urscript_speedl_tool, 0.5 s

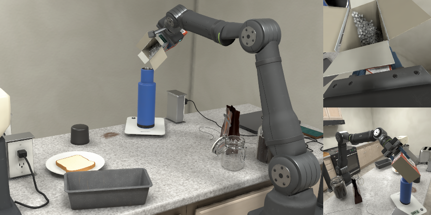R 24 266 1858, -19 53 83, -66 -69 29, 51. Camera 1566, 1 29 96, 100 -4 0

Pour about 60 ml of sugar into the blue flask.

speedl(in_tool([0.000, -0.001, -0.001, -0.01, -0.02, -0.01]), a=5)
rq_move(154)
